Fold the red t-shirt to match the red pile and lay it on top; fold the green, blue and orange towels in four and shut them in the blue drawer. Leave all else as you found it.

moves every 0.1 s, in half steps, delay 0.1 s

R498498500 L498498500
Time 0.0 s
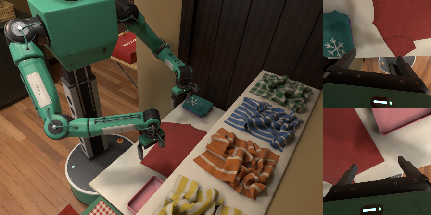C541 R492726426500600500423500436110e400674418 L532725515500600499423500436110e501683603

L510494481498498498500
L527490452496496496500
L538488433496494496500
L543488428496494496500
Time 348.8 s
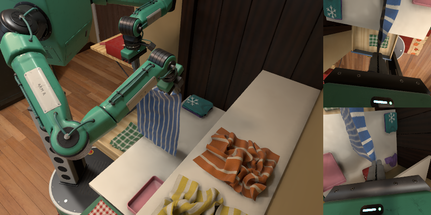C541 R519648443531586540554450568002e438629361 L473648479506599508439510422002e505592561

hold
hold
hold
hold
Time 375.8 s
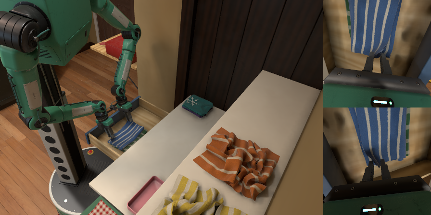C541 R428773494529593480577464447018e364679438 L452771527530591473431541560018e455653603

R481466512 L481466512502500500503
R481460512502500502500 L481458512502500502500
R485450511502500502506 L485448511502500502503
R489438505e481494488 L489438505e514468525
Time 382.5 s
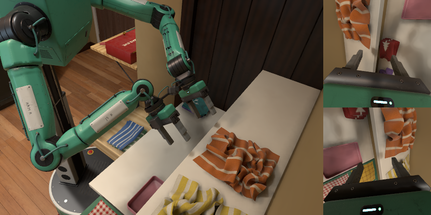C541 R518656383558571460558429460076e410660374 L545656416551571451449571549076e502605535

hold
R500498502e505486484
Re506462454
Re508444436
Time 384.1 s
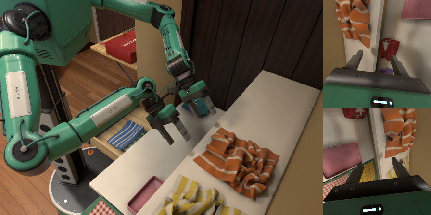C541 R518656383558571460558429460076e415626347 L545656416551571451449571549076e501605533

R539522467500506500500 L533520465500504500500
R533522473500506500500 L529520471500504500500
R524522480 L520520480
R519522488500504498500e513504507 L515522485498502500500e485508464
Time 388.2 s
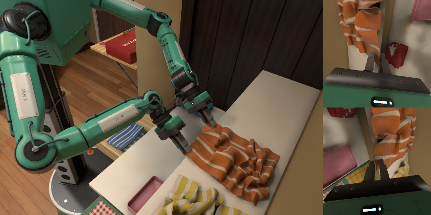C541 R526665379562561451548421462012e417632351 L551664410555561443458579544014e498612530

R502490496500500500494 L500496502500500502493
R500490498 L498500504
R500492500500500500495 L498498504
hold
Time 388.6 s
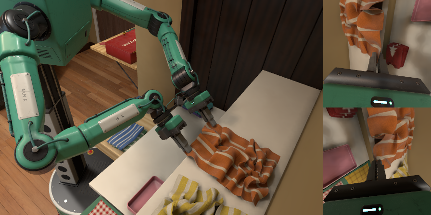C541 R526664378562562451548421462003e417631350 L552663409554561442458579544005e499611531

hold
hold
L498500502502500500495
hold
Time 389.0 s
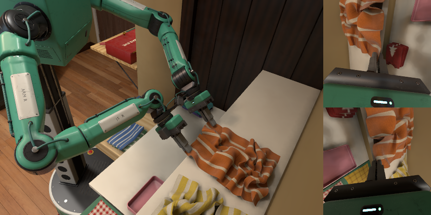C541 R526664378562562451548421462002e417631350 L551663410554562443457579544004e499611530

hold
hold
R500498502
L500502502
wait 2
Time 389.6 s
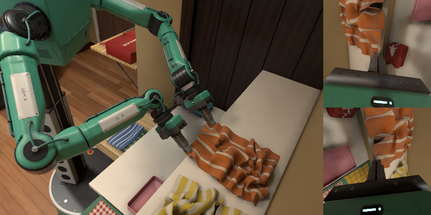C541 R526663378562562451548421462002e417631350 L551663410554562443457579544002e499611530

R499484514500498500500 L499490514500498500500
R497470528500496500500 L498476526502496500500
R497464536500494500500 L497464532502494502500
R494464538498494500500 L495464536502494502500
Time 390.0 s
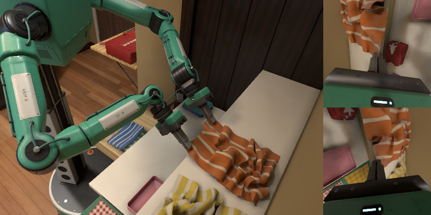C541 R526659383563562453549421463002e419630351 L551659414555563445456578544002e500609535

R494464540498494500500 L492466539502496502500
R494468542500494500500 L492468539502496502500
R494470544500494500500 L494470542504496504500
R494468548500494500500 L494470548504496504500
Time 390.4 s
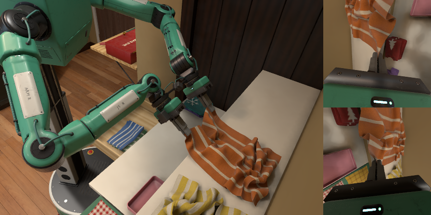C541 R525652391565561456551421466002e423630352 L550652422556565448453576544002e503605542

R493468556500492498500 L491468553504496504500e510472539
R490468559500492498500 L490468559504496504500
R488468561498494500500e534500519 L490470561504496504500
R488470563498494500500 L490470563503496506500
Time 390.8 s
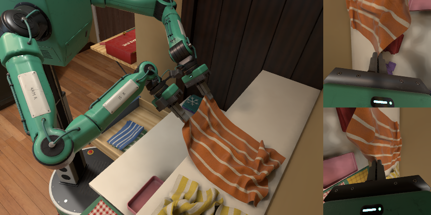C541 R524645403568561459552421468002e429631356 L549646434555568451449574545002e504599553

R488474563500494500500 L488472563505496507500
R486476561500494500500 L486476563505496507500
R484480559500492498500 L484480561505496507500
R483486553498494498500 L483486553505496507500
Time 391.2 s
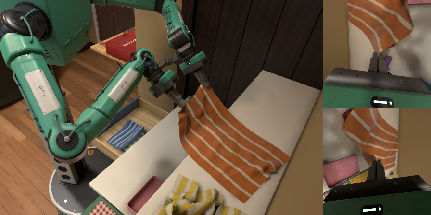C541 R521640417571560463553420471002e435632362 L547640448553572456444569546002e505595565

R489492533498496500500 L487492531
R497496512
R498498500
L498498500
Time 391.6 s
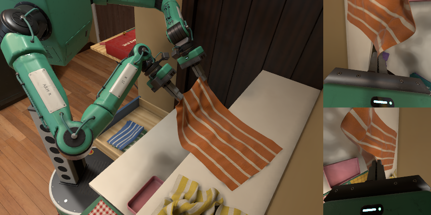C541 R520639421571560464554420473002e437633364 L545640452553573457443568546002e504594568

L498498502
hold
L498498504
R496496502 L498496504
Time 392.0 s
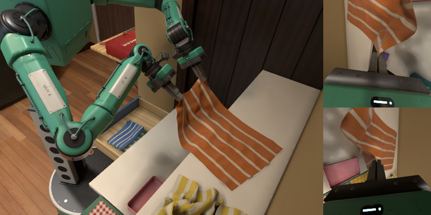C541 R520639421571560464553420473002e437633364 L545640452553573457443568546002e504594568

hold
hold
R498498502
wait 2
R490498523500498500500 L488498523502498502500
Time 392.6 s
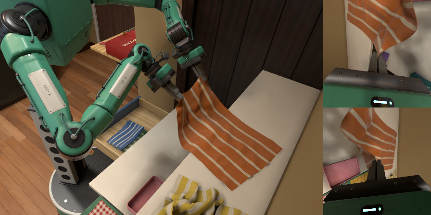C541 R520639421571560464553420473002e437633364 L546639452553573457443568546002e504594568

R482496543500494498500 L478498542503496506500
R477496552498494498500 L475496550505494507500
R477498550498496500500 L475498548505494507500
R477498548500496500500 L474500546505496509500e495486528
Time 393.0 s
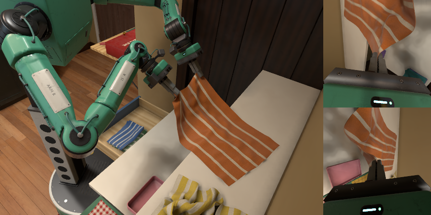C541 R516639430573559466554419475002e441636369 L541639461551577462438564546002e503593575

R478498544500494500500 L474500544505496509500
R476500542500494498500e514504521 L474498542507494509500
R474498540500496498500 L472496540505494509500
R474498538498494500500 L468498537505494509500
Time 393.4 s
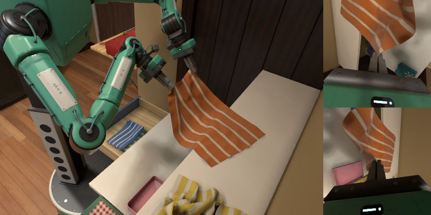C541 R511639440575559469554419477002e444637374 L536639470548581467433558546002e502590582

R475500534498494500500 L467500535505494509500
R475500530500494500500 L467498531505494509500
R474500524500492500500 L465500527507494509500
R474502522500492500500 L466502525507494509500
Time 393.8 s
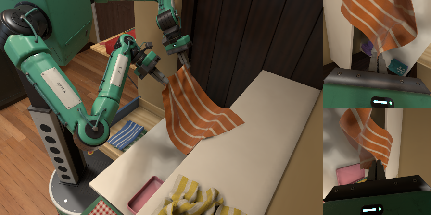C541 R506639446576558473555419480002e445639377 L529639478544585472427552545002e500589586

R472504521500492502500 L464504523505494509500
R472506521500490502500 L462508523505492509500
R474508522500490502500 L462510521505492509500
R476510518502490502500 L464510519505492511500
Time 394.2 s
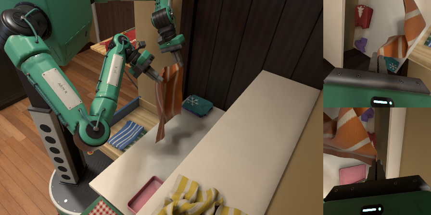C541 R501641451577559478557420484002e445641378 L521641483540589478422546543002e500589588

R478510516502488502500 L464508519505490511500
R483508510500486502500 L464508517505490509500
R487506507500486502500 L464508515505488509500
R494506501500486504500 L467506513503486508500
